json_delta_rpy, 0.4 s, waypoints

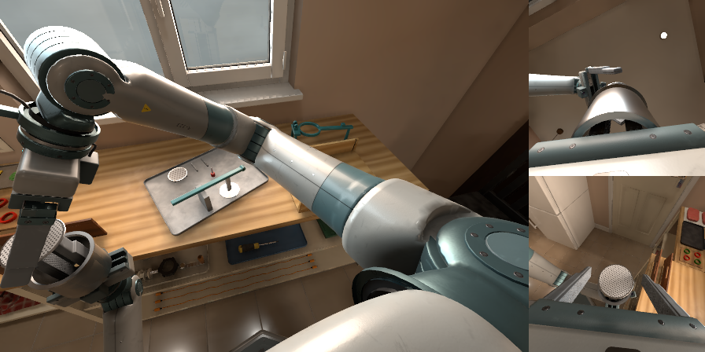R 420 188 388, -4 66 -75, 100 2 -3, 114. L 420 185 362, 0 0 100, 0 100 0, 22. Base. Camera 124 -38 676, 59 -34 -73, -49 -87 0

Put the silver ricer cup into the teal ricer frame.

{"right": {"position": {"x": -0.1, "y": -0.6, "z": -16.5}, "rotation": {"roll": 3.0, "pitch": -0.5, "yaw": 0.0}}, "left": {"position": {"x": 0.0, "y": 0.2, "z": 0.7}, "rotation": {"roll": 0.1, "pitch": 0.0, "yaw": 0.0}}, "base": {"forward": -0.1, "left": -0.1, "turn_left": 0.0}}
